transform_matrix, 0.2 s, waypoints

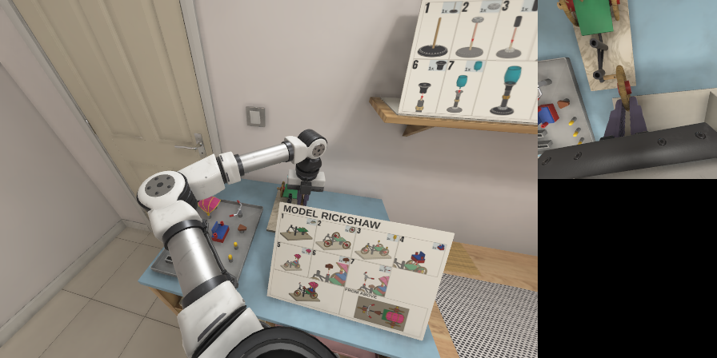R 710 -32 180, 3 0 -100, 2 -100 0, 9. Base. Head 9 38. Camera 255 13 626, 78 12 -62, 16 -99 0
matrix: 0.999 0.025 0.026 0.710 0.025 -1.000 -0.003 -0.032 0.026 0.003 -1.000 0.180; gripper: 0.009
base: 0.000 0.000 0.000
head: 0.156 0.663

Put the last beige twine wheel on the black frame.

matrix: 0.997 -0.071 0.009 0.716 -0.071 -0.997 -0.016 -0.036 0.010 0.015 -1.000 0.129; gripper: 0.000
